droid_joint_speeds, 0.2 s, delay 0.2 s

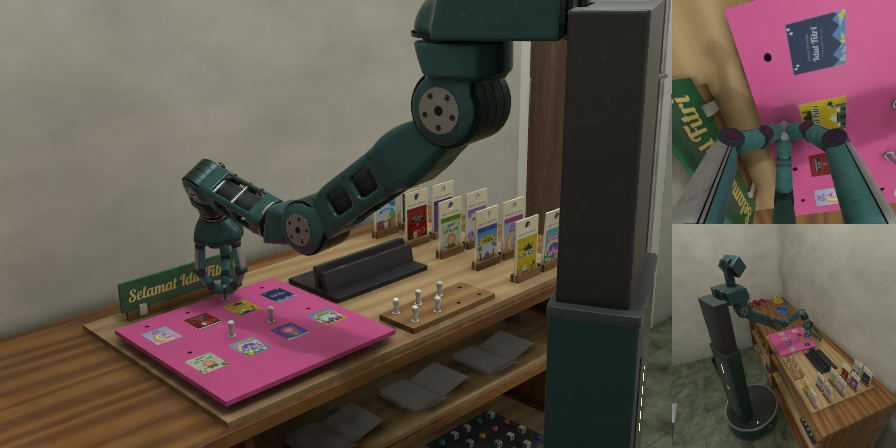R joints 16 46 59 -32 -79 -130, 614 -210 66, -2 -1 -100, -39 92 -1, 6, tips 0 -11 151, 10 6 151, -9 5 151. Torso joints 643. Base. Camera -239 1091 676, 40 -86 -30, -91 -41 -4

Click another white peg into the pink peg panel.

[0.00, 0.01, 0.01, 0.00, -0.02, -0.01, 0.95, 0.000, -0.016, 0.008, 0.020, 0.010, 0.010, -0.020, 0.010, 0.010, 0.000, 0.000, 0.000, 0.00]
